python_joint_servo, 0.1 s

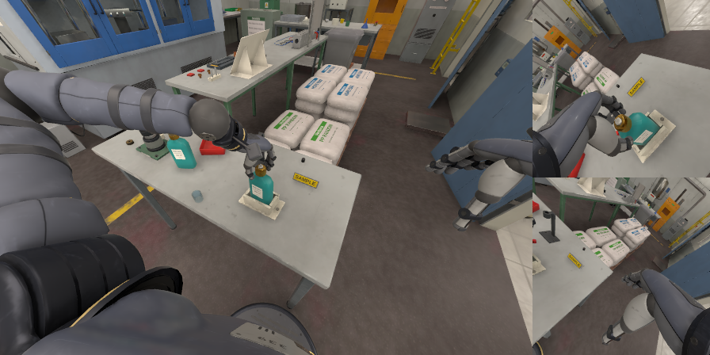R joints 86 56 -48 134 -99 99 -116, 415 -176 1157, 3 9 -100, 98 17 5, 96, tips 15 -12 123, 21 106 124, 4 106 125, -13 107 122, -28 104 102. L joints 128 63 -125 134 72 -54 54, 444 194 1030, 0 0 -100, -92 38 0, 43, tips 15 -17 124, 23 -76 125, 7 -76 125, -10 -40 66, -21 -39 59. Torso joints 688. Camera 122 33 1397, 61 27 -74, 40 -92 0
right.servo_j([1.508, 0.986, -0.835, 2.346, -1.731, 1.730, -2.032])
right.gripper.move(0.096)
right.move_thumb(0.015, -0.012, 0.123)
right.move_index(0.021, 0.106, 0.124)
right.move_middle(0.004, 0.106, 0.125)
right.move_ring(-0.013, 0.107, 0.122)
right.move_little(-0.028, 0.104, 0.102)
left.servo_j([2.243, 1.108, -2.180, 2.341, 1.262, -0.944, 0.944])
left.gripper.move(0.043)
left.move_thumb(0.015, -0.017, 0.124)
left.move_index(0.023, -0.076, 0.125)
left.move_middle(0.007, -0.076, 0.125)
left.move_ring(-0.010, -0.040, 0.066)
left.move_little(-0.021, -0.039, 0.059)
torso.move(0.688)

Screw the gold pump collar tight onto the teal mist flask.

right.servo_j([1.506, 0.988, -0.835, 2.346, -1.732, 1.728, -2.034])
left.servo_j([2.216, 0.973, -2.134, 2.384, 1.143, -1.203, 1.497])
left.gripper.move(0.044)
left.move_little(-0.021, -0.040, 0.059)
